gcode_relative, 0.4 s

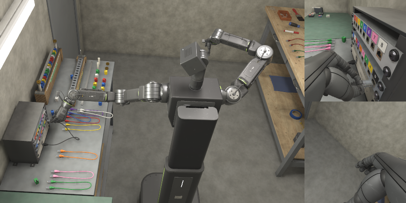R 545 -159 354, 0 0 -100, 100 0 0, 81, tips 13 -10 103, 18 89 104, 3 90 105, -11 90 102, -24 88 86. L 104 793 105, -3 68 -73, 100 7 2, 3, tips 11 -28 104, 14 -49 106, 5 -38 53, -8 -36 47, -18 -35 43. Base. Camera -1159 343 1588, 70 -7 -71, -2 -100 8

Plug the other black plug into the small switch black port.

T2 G91 G1 X0.2 Y4.0 Z-0.1 A-0.1 B-0.4 C0.5 S0.0
